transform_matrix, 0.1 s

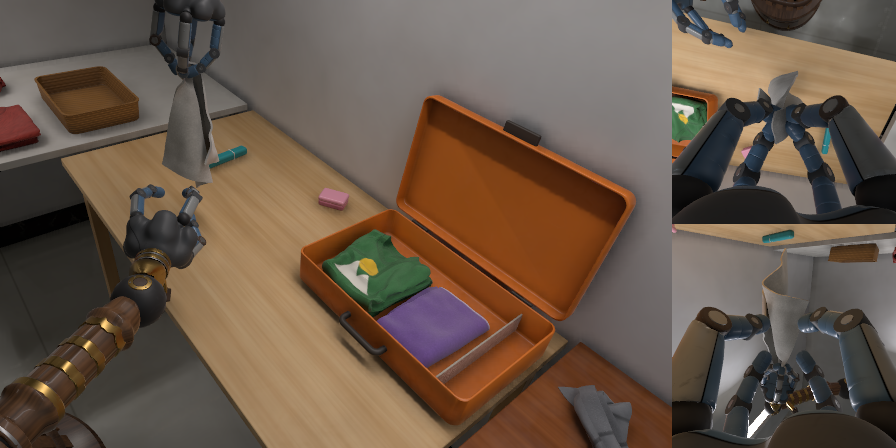R 551 -28 215, 56 82 -9, -55 45 70, 55, tips 0 -37 179, 37 0 179, 0 37 179, -37 0 179. L 667 132 420, -24 -5 -97, -82 54 17, 5, tips 0 13 174, 12 -1 174, 3 -12 174, -10 3 173. Base. Camera 249 -861 850, 52 59 -61, 79 -61 8
right matrix: -0.618 -0.549 0.563 0.551 0.350 0.449 0.822 -0.028 -0.704 0.705 -0.085 0.215; gripper: 0.055; thumb: 0.000 -0.037 0.179; index: 0.037 0.000 0.179; middle: 0.000 0.037 0.179; ring: -0.037 0.000 0.179
left matrix: -0.515 -0.825 -0.235 0.667 -0.840 0.540 -0.054 0.132 0.171 0.170 -0.970 0.420; gripper: 0.005; thumb: 0.000 0.013 0.174; index: 0.012 -0.001 0.174; middle: 0.003 -0.012 0.174; ring: -0.010 0.003 0.173
base: 0.000 0.000 0.000

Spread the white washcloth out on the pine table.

right matrix: -0.618 -0.549 0.563 0.551 0.350 0.449 0.822 -0.028 -0.704 0.705 -0.086 0.216
left matrix: -0.514 -0.825 -0.235 0.667 -0.840 0.539 -0.054 0.133 0.172 0.170 -0.970 0.420; gripper: 0.000; thumb: 0.000 0.000 0.166; index: -0.009 0.000 0.160; middle: 0.000 0.010 0.159; ring: 0.009 0.000 0.160
